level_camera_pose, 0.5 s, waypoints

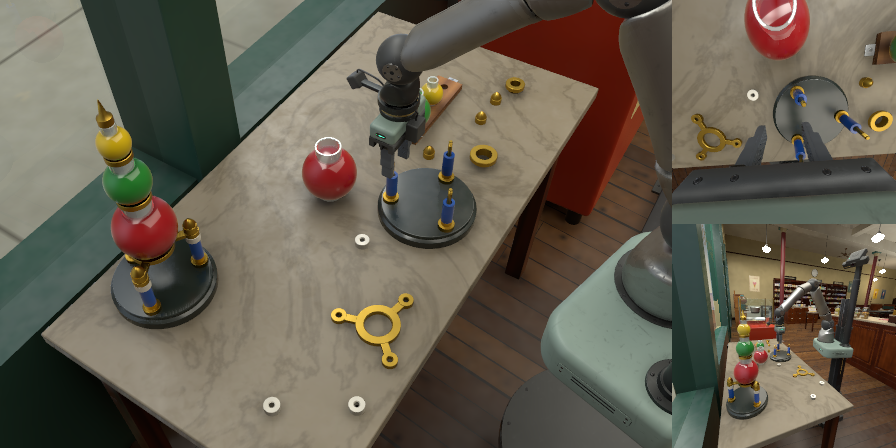R 81 910 899, 0 100 0, 55 0 84, 46. Base. Camera 1085, -2 77 64, 100 3 0
R520728475500600500555500584046 B500500500

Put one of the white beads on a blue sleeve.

R506749463500600500555500584046
